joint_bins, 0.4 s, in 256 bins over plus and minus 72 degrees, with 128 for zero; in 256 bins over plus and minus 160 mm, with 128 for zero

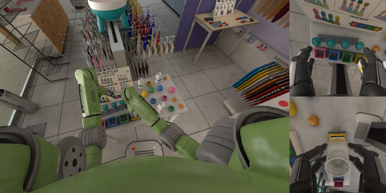R joints -40 -20 68 54 134 128 -17, 385 56 127, 0 -1 -100, -98 -20 1, 49, tips 19 -32 146, 18 32 146, -18 32 146, -18 -32 146. L joints 10 -28 87 51 123 144 -136, 459 265 215, 0 0 -100, 36 -93 0, 126, tips 18 74 147, 18 -74 147, -18 -74 147, -18 74 147. Torso joints 751. Base. Camera 99 -4 841, 50 -4 -87, -8 -100 0

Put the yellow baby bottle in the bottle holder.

128 129 126 128 129 126 129 68 128 128 128 128 128 128 128 128 128 128 128 128 128 128 128 128 128 128 128 255 128 128 128 128 128 128 128 128 128 128 128 128 128 128 128 128
